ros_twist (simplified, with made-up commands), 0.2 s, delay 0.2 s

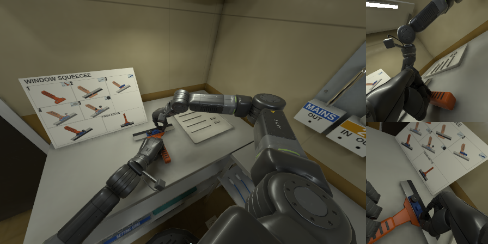R 534 -277 842, 0 -1 -100, 94 35 0, 10, tips 14 30 124, 15 64 125, 7 45 62, -10 43 56, -22 42 51. L 421 -218 831, 32 -52 -79, -41 68 -61, 0, tips 21 -44 80, 17 -51 125, 6 -44 74, -10 -40 66, -22 -39 60. Base. Head -39 36. Camera 123 -56 1301, 55 -50 -67, -62 -78 8

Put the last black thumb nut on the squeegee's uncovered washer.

right_twist: {linear: {x: 0.002, y: 0.001, z: -0.001}, angular: {x: 0.01, y: 0.01, z: -1.58}}
right_gripper: {position: 0.000}
right_thumb: {thumb_x: 0.000, thumb_y: 0.005, thumb_z: -0.003}
right_index: {index_x: 0.000, index_y: 0.000, index_z: 0.000}
right_middle: {middle_x: 0.000, middle_y: 0.000, middle_z: 0.000}
right_ring: {ring_x: 0.000, ring_y: 0.000, ring_z: 0.000}
right_little: {little_x: 0.000, little_y: 0.000, little_z: 0.000}
left_twist: {linear: {x: 0.000, y: 0.000, z: 0.000}, angular: {x: 0.00, y: 0.00, z: 0.00}}
left_gripper: {position: 0.000}
left_thumb: {thumb_x: 0.000, thumb_y: 0.000, thumb_z: 0.000}
left_index: {index_x: 0.000, index_y: 0.000, index_z: 0.000}
left_middle: {middle_x: 0.000, middle_y: 0.000, middle_z: 0.000}
left_ring: {ring_x: 0.000, ring_y: 0.000, ring_z: 0.000}
left_little: {little_x: 0.000, little_y: 0.000, little_z: 0.000}
cmd_vel: {linear: {x: 0.000, y: 0.000}, angular: {z: 0.00}}
head: {pan: 0.00, tilt: 0.00}
